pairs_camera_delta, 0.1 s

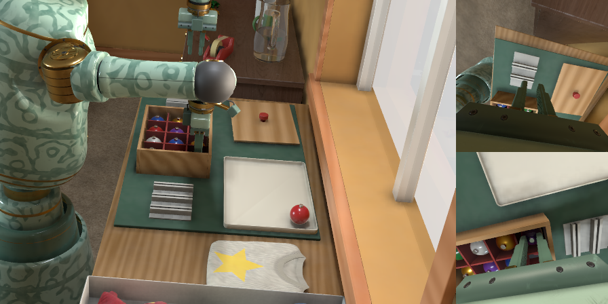R -78 -6 1831, -9 86 51, 0 51 -86, 20. L -97 -304 2084, -9 86 51, 100 8 5, 20. Base. Camera 1768, 9 -86 -51

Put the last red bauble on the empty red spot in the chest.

R: position x=+0 y=-3 z=-2 | L: position x=+0 y=+0 z=+0 | base forward=+0 left=+0 turn_left=+0.0
